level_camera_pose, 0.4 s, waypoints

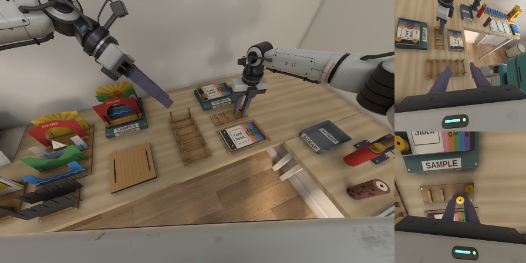R 192 475 456, -1 100 0, 99 1 14, 23. L -92 281 322, 66 74 -12, 32 -42 -85, 60. Base. Head -2 54. Camera 503, 0 81 59, 100 0 0
R548619364499600500599501514023 L477570330566574488532458415060 B500500500 E500500

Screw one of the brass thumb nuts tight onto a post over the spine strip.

R541611354500600500593500536013
